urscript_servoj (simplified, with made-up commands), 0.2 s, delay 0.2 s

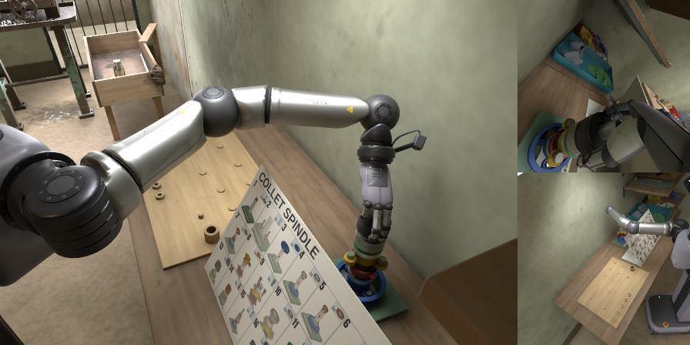R joints 96 -1 -85 65 46 -89 92, 423 -489 221, 0 1 -100, -90 -43 -1, 62, tips 14 1 105, 21 75 106, 4 75 105, -8 36 47. Torso joints 845. Base. Camera -101 -566 730, 66 42 -62, 53 -85 -1
servoj([1.6747, -0.0093, -1.4846, 1.1301, 0.8018, -1.5547, 1.5997])
rq_move(60)
set_thumb([0.014, 0.001, 0.105])
set_index([0.021, 0.075, 0.106])
set_middle([0.004, 0.075, 0.105])
set_ring([-0.008, 0.036, 0.047])
set_torso([0.845])
set_base([0.000, 0.000, 0.0000])

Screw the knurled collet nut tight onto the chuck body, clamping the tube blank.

servoj([1.8642, -0.2571, -1.3118, 1.6853, 0.9929, -0.7794, 0.5249])
rq_move(63)
set_thumb([0.014, 0.002, 0.105])
set_index([0.021, 0.076, 0.106])
set_ring([-0.008, 0.036, 0.046])
set_base([0.000, 0.000, 0.0002])
